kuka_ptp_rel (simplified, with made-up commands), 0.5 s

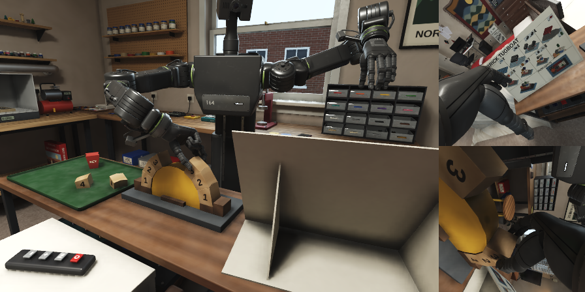R joints 82 22 -92 68 138 -76 -145, 520 15 140, 17 64 -75, -97 24 -1, 47, tips 13 9 105, 20 68 106, 6 68 105, -9 35 48, -18 34 44. L joints 47 118 -30 121 106 -62 17, 376 428 342, 0 0 -100, -100 0 0, 81, tips 13 10 103, 18 -89 104, 3 -89 105, -11 -90 102, -24 -88 86. Torso joints 703. Base. Camera 1098 223 353, -93 -23 -27, -25 97 2

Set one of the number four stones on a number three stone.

R: PTP_REL {A1 4.26, A2 15.51, A3 -0.39, A4 18.49, A5 -1.20, A6 12.75, A7 15.38}
R: GRIP(61.2)
R: SET_thumb({thumb_x 0.0, thumb_y -5.4, thumb_z 0.0})
R: SET_index({index_x 0.0, index_y 7.7, index_z 0.0})
R: SET_middle({middle_x 0.0, middle_y 7.7, middle_z 0.0})
R: SET_ring({ring_x 0.8, ring_y -2.2, ring_z 5.4})
R: SET_little({little_x -0.5, little_y -0.4, little_z 2.3})
L: PTP_REL {A1 -0.01, A2 -0.05, A3 -0.22, A4 0.05, A5 -0.15, A6 0.17, A7 0.02}
SET_torso({t1 1.1})
